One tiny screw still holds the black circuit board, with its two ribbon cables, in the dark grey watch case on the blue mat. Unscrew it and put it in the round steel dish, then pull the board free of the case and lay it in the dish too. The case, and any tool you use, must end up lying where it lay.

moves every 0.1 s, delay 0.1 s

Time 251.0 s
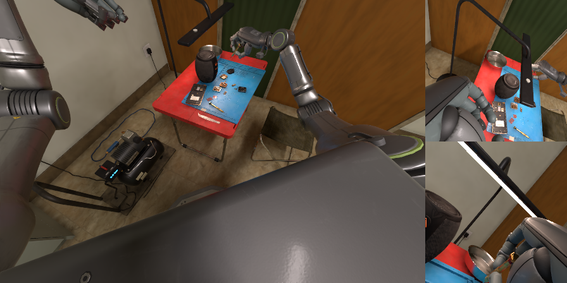C559 R521597453461582543437443552000t521543628i522564629m508554574r487552567l473550561e592604350 L433541375575559470493462408010t521464628i521424630m507448588r488452579l475453571e384567316

R460502546t501508496
R460502546t501509496i502491495
R460505546t501510496
R461508545t501510495i502490494
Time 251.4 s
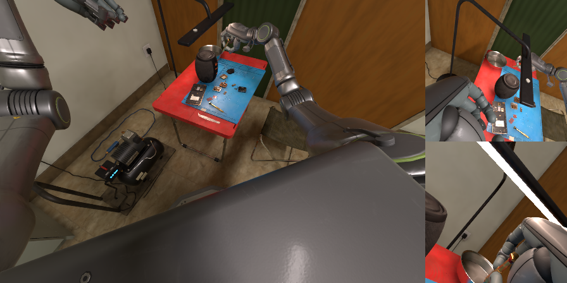C559 R509598467461582542437443552000t520543628i523564630m508554574r487552567l474550561e575598359 L433541375575559470493462408010t521464628i521424630m507448588r488452579l475453571e384567316

R464513541
R469517537
R477521528
R485522519
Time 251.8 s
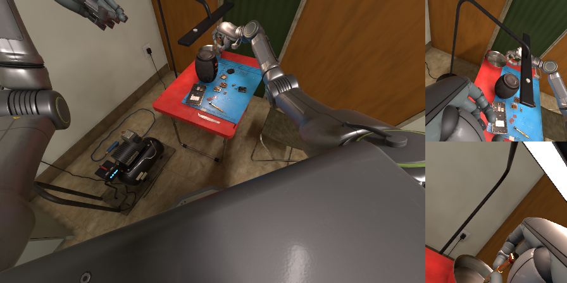C559 R500603478461582542437443552000t520543628i522564630m508554574r487552567l474550561e563591364 L433541375575559470493462408010t521464628i521424630m507448588r488452579l475453571e384567316

R493517510
hold
Rt501507497i501493496
Rt501505498i501495497
